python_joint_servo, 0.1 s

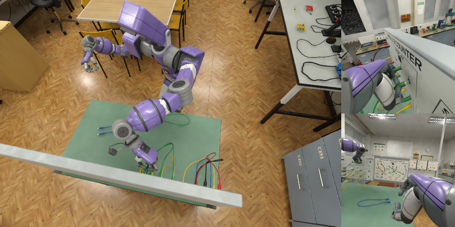R joints 15 46 52 118 105 -81 -2, 378 -345 232, 22 62 -75, 88 20 42, 9, tips 18 30 106, 18 65 108, 6 43 74, -10 40 66. L joints 142 29 -118 55 75 -101 136, 651 371 298, 37 14 -92, 37 -93 1, 0, tips 18 -35 107, 19 -56 109, 6 -45 63, -10 -43 56. Torso joints 432. Base. Camera 680 553 1018, -37 -32 -87, -59 80 -4
right.servo_j([0.259, 0.795, 0.903, 2.066, 1.834, -1.417, -0.037])
right.gripper.move(0.009)
right.move_thumb(0.018, 0.030, 0.106)
right.move_index(0.018, 0.065, 0.108)
right.move_middle(0.006, 0.043, 0.074)
right.move_ring(-0.010, 0.040, 0.066)
left.servo_j([2.479, 0.501, -2.063, 0.960, 1.311, -1.763, 2.374])
left.gripper.move(0.000)
left.move_thumb(0.018, -0.035, 0.107)
left.move_index(0.019, -0.056, 0.109)
left.move_middle(0.006, -0.045, 0.063)
left.move_ring(-0.010, -0.043, 0.056)
torso.move(0.432)
base.move(0.000, 0.000, 0.000)

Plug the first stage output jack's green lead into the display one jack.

right.servo_j([0.260, 0.795, 0.903, 2.065, 1.834, -1.417, -0.038])
left.servo_j([2.477, 0.496, -2.062, 0.945, 1.308, -1.758, 2.366])
left.move_thumb(0.018, -0.047, 0.100)
left.move_index(0.021, -0.044, 0.101)
left.move_middle(0.006, -0.046, 0.061)
left.move_ring(-0.010, -0.043, 0.055)
